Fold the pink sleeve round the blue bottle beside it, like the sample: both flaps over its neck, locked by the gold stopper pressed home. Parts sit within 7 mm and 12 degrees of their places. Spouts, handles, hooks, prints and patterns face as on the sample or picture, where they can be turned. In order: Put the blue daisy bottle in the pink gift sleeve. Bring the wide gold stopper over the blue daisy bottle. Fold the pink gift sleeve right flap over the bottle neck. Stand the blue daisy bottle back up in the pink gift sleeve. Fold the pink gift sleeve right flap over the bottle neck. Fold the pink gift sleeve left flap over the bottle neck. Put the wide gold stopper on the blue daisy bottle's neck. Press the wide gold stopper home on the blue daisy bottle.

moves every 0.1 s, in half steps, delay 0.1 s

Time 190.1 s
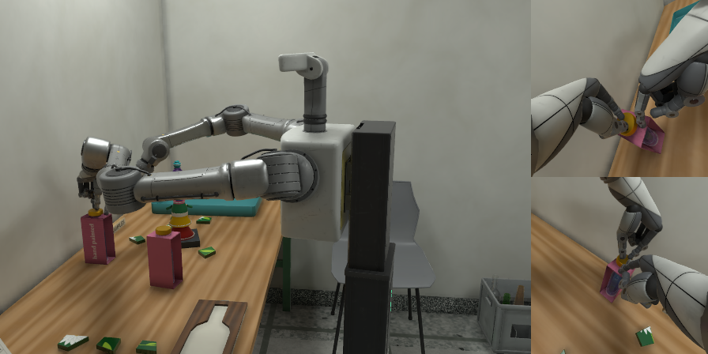C514 R383632655507596472401504490000t527585602i531619631m505544570r489540564e476565719 L358624648500600500560500420000t517460635i517439636m507453580r489457571e413582549

L501500498
hold
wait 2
L503500497
L503502497
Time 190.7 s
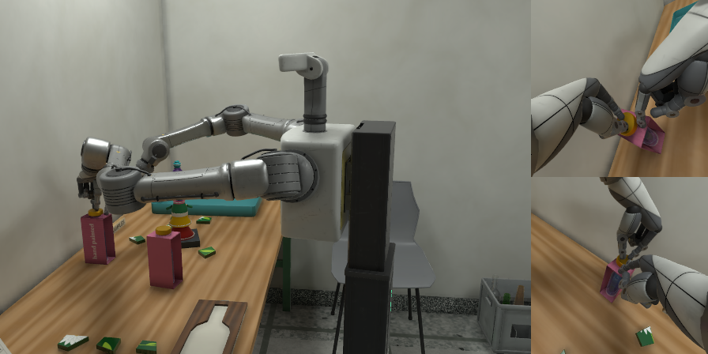C514 R383632655507596472401504490000t527585602i531619631m505544570r489540564e476565719 L358625648500600500560500420000t517460635i517439636m507453580r489457571e413583549

Ri498498500 L503504497
L503506497
L503508497
L503512497i500500499
L502514499
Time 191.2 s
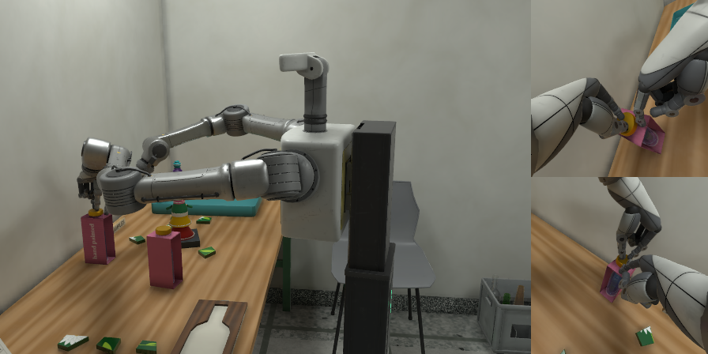C514 R383632655507596472401504490000t527585602i530619631m505544570r489540564e475565719 L358625648500600501560501420000t517460635i517439636m507453580r489457571e414583548

Ri500497501
L501514496
L501514496
hold
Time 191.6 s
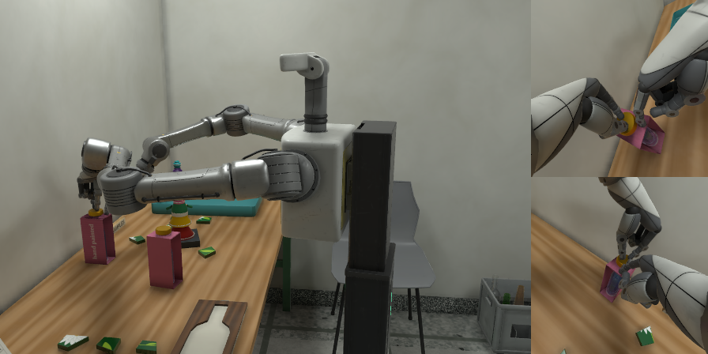C514 R383632655507596472401504490000t527585602i531618631m505544570r489540564e475565719 L358625648500600501560501420000t517460635i517438635m507453580r489457571e414583549

Li500501500
Ri500497502
L501518498
L501520498
Ri500498501 L501522496t500501499i500501500
Ri500499500 L501524496
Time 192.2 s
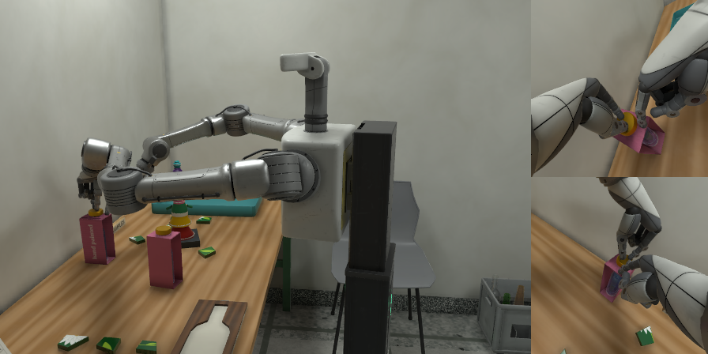C514 R383632655507596472401504490000t527585602i531618632m505544570r489540564e475565719 L358625648500600501560501420000t517460634i517438635m507453580r489457571e414583549

L501526496
Ri499500500 Lt500497499i500502499
Ri499499500 Lt501490498i501508497m500500498r500500498
Lt502484495i503514494m500500496r500500497
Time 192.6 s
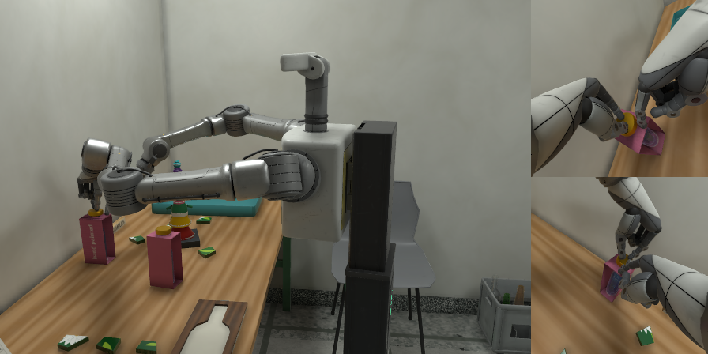C514 R383632655507596472401504490000t527585602i531618631m505544570r489540564e475565719 L358625648499600501560501420000t517462634i517439635m507453580r489457571e414584549

Ri500499500 L501526496t502477492i504521491r500500497
Lt501483494i502515494m500500497r500500497
Lt501484494i502514494m500500497r500500497
Lt501486495i502512495m500500497r500500497
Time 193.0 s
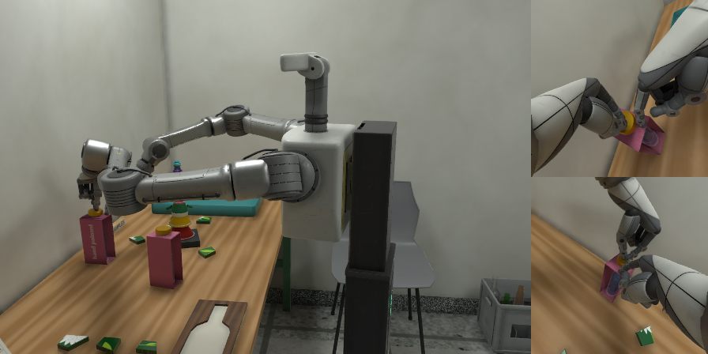C514 R383632655507596472401504490000t527585602i531618631m505544570r489540564e475565719 L358626648500600501560501420000t518455632i518445633m507453576r489457567e414584549

Ri499500500 L501516496t501488496i502510496m500500497r500499497
L501510496t500491497i501508497m500500497r500499497
L501504496t500492497i501507497m500500497r500499497
L503496497t500494498i501505498m500500497r500499497
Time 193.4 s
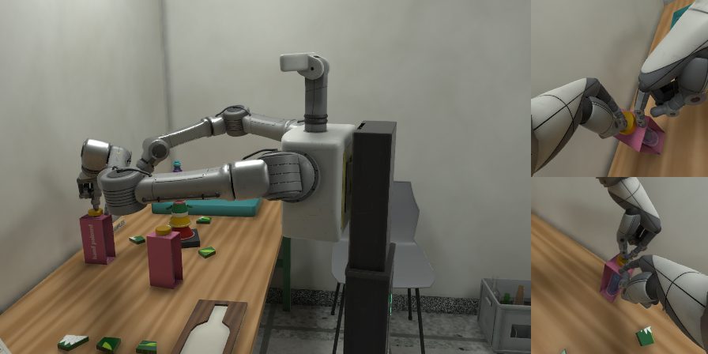C514 R383632655507596472401504490000t527585602i531618631m505544570r489540564e475565719 L358625648500600501560500420000t518455633i518444633m507453572r489456563e414584549

L504490495507500504500t500495499i501504499m500500497
L505486491518500509500t500496499i501504499m500499498r500499499
L505488489528500512500t499505502i499495502m500501508r500502507
L505492489534500514500t499505501m500501508
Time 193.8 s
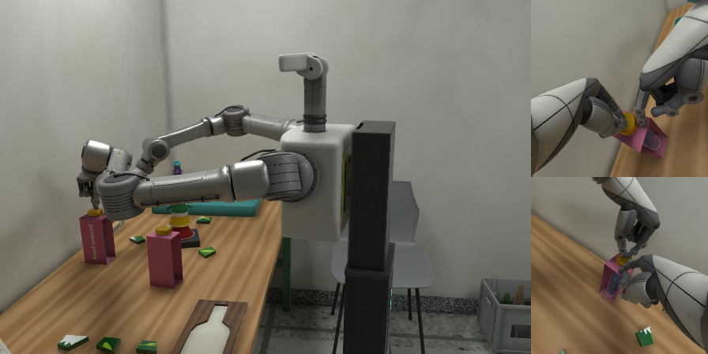C514 R383632655507596472401504490000t527585602i531619631m505544570r489540564e475565719 L358624648496600509560510421000t518456633i518443634m507452569r489455561e413585544

Ri500499501 L505496491534500512500r500501506e510548449
L505498491530500511500m500500502r500500505
L504498495519500507500m500500502
Lm500500502
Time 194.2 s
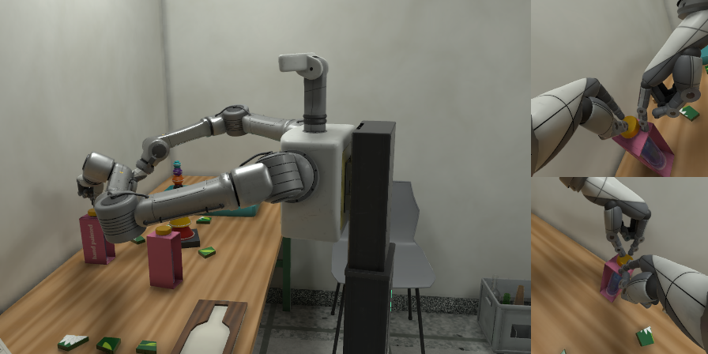C514 R383632655507596472401504490000t527585602i531619631m505544570r489540564e475565719 L358623647488595530559532425000t517460634i517439636m507453577r489457570e415595533

Lm500500502
Ri499500500 Lm500500502
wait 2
Lt500498500i499495501m500500501
Lt502488498i499470502m499497519r500501507
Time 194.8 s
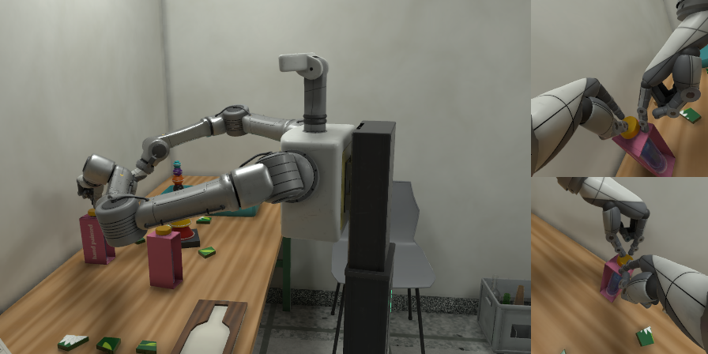C514 R383632655507596472401504490000t527585602i531619631m505544570r489540564e475565719 L358623647487594532558533426000t517460634i517438636m507453580r489457571e416596532

Lt508458486i500440493m497470548r498491536
Lt511445474i510425475m494414546r495446557
Ri500500499 Lt511452471i511442469m495388506r492399532
Lt506476481i509471480m501419480r494401493
